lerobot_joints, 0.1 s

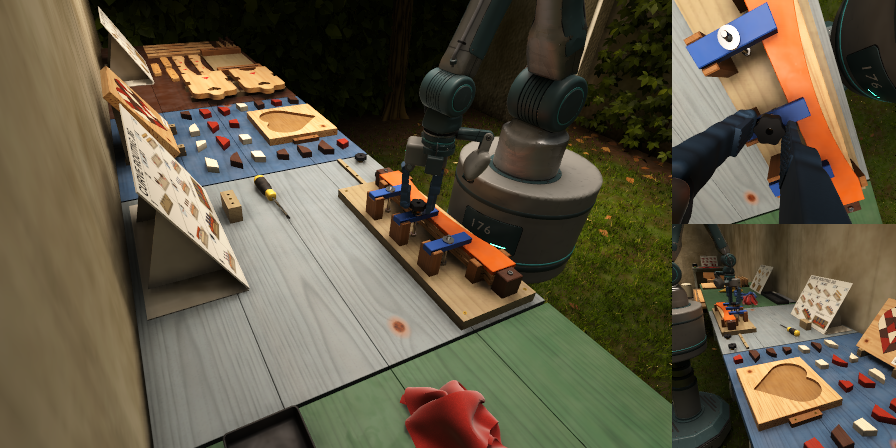R joints 17 13 143 -1 24 -43, 337 -94 110, -1 0 -100, -46 89 0, 35. Torso joints 173. Base. Camera 1054 260 597, -62 -53 -58, -66 75 3
{"j1.pos": 16.7, "j2.pos": 13.1, "j3.pos": 142.9, "j4.pos": -0.8, "j5.pos": 24.1, "j6.pos": -43.3, "grip.pos": 39, "t1.pos": 172.8, "forward.pos": 0.0, "left.pos": 0.0, "turn_left.pos": 0.0}

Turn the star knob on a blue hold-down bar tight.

{"j1.pos": 15.9, "j2.pos": 13.7, "j3.pos": 141.9, "j4.pos": -1.0, "j5.pos": 24.4, "j6.pos": -9.7, "grip.pos": 0, "t1.pos": 172.9, "forward.pos": 0.0, "left.pos": 0.1, "turn_left.pos": 0.0}
